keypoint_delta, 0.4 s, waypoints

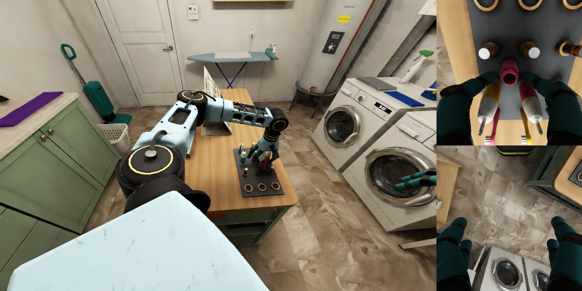R 474 308 122, 0 100 0, -52 0 86, 112, tips 19 -66 131, 19 66 131, -19 66 131, -19 -66 131. L 211 534 436, 0 100 0, -100 0 -5, 35, tips 19 26 131, 19 -26 131, -19 -64 131, -19 63 131. Base. Head 59 45. Camera 595, 0 71 70, 100 0 0

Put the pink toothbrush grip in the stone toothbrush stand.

R500500500500500500500500500 L500504500504499501495499500t500497500i500503500m500501500r500500500 B500500500
